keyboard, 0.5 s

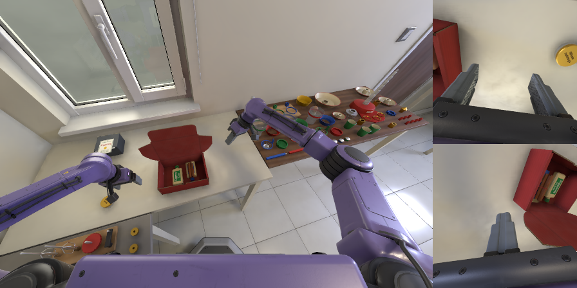R 60 552 454, -46 88 -9, -67 -41 -62, 0. L -384 606 257, -3 99 16, -98 0 -22, 79. Base. Head 0 52. Camera 722, 0 78 62, 100 0 0

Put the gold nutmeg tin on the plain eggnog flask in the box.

L> a98 f20 s52 i3 j1
